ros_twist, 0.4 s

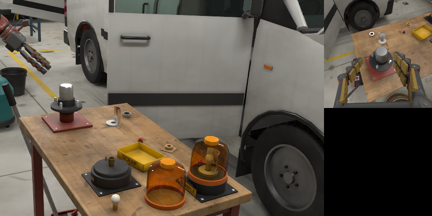R 408 269 253, 73 -7 -68, -7 -100 2, 86. Camera 378 -1473 723, 28 89 -35, 96 -27 7

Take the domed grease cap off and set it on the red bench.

twist: {linear: {x: 0.030, y: -0.032, z: -0.055}, angular: {x: 0.05, y: 0.06, z: -0.01}}
gripper: {position: 0.086}
